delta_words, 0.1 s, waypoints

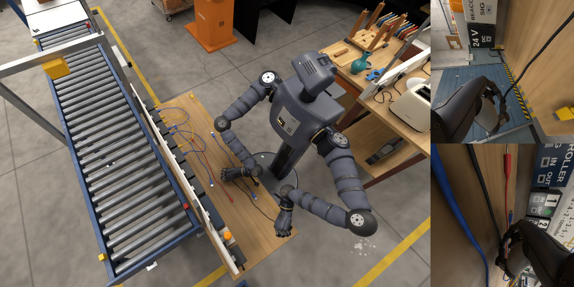R 35 1221 492, -46 64 61, -80 0 -60, 1, tips 18 35 105, 18 58 108, 6 43 68, -10 40 61, -21 40 55. L 332 1141 128, 48 67 -57, 77 0 64, 2, tips 18 -35 107, 19 -58 108, 6 -45 63, -10 -43 56, -22 -42 51. Base. Camera 1227, -2 87 49, 100 2 0

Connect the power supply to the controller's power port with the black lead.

R left 2 up 34 away 6 tipaway 0 close 1t500502499i501496498m500500496r500501497l500501498 L away 1 tipaway 0 close 1t501494497i501506496m500500500r500500500l500500500 B500500500
